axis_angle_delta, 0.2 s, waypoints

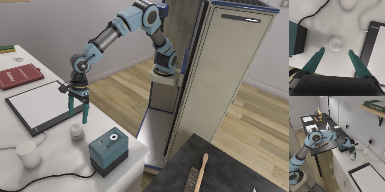R 748 -421 105, 30 -2 -95, -30 -95 -8, 80. Camera 1217 -33 671, -78 -16 -60, -26 96 9

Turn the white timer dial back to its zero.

position: 1.2 0.1 -0.8; rotation: 0.12 0.81 -0.57 12.4
